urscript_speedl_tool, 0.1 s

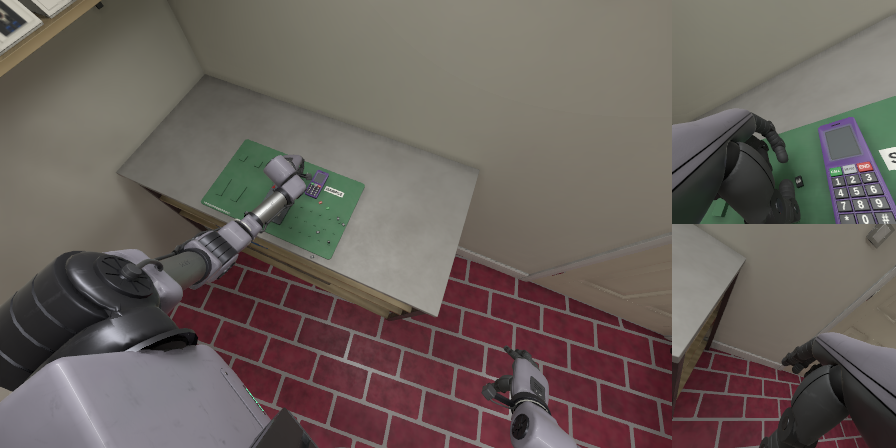R 415 758 -90, 0 100 0, 70 0 71, 96, tips 15 -12 123, 26 105 124, 5 106 125, -16 106 122, -40 102 103. L -138 853 545, 5 100 0, -5 0 -100, 9, tips 16 -29 109, 22 -64 110, 5 -43 74, -11 -40 66, -27 -37 59. Base. Head 45 68. Camera 889, 0 92 38, 100 0 0

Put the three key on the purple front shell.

speedl(in_tool([0.000, 0.000, 0.000, 0.00, 0.00, 0.00]), a=5) # right
rq_move(0) # right
set_thumb([0.000, 0.000, 0.000]) # right
set_index([0.000, 0.000, 0.000]) # right
set_middle([0.000, 0.000, 0.000]) # right
set_ring([0.000, 0.000, 0.000]) # right
set_little([0.000, 0.000, 0.000]) # right
speedl(in_tool([-0.002, 0.004, 0.044, 0.00, 0.00, 0.00]), a=5) # left
rq_move(230) # left
set_thumb([0.000, 0.000, 0.000]) # left
set_index([0.000, 0.000, 0.000]) # left
set_middle([0.000, 0.000, 0.000]) # left
set_ring([0.000, 0.000, 0.000]) # left
set_little([0.000, 0.000, 0.000]) # left
set_base([0.000, 0.000, 0.00])
set_head([0.00, 0.00])
